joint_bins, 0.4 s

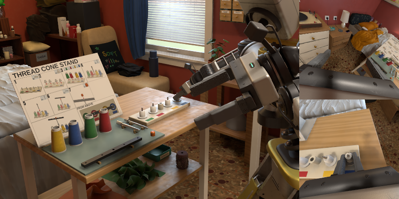R joints 87 122 -119 116 -157 27 72, 281 -606 844, 62 -42 -67, -56 -83 0, 23. L joints -14 65 84 139 -85 96 31, 299 381 1184, 88 -9 -46, -3 -99 12, 110. Torso joints 375. Base. Camera 371 958 1407, 2 -94 -34, -100 -1 -4

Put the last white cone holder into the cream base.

133 128 123 127 127 129 127 0 128 128 128 128 128 128 128 255 128 128 128 128
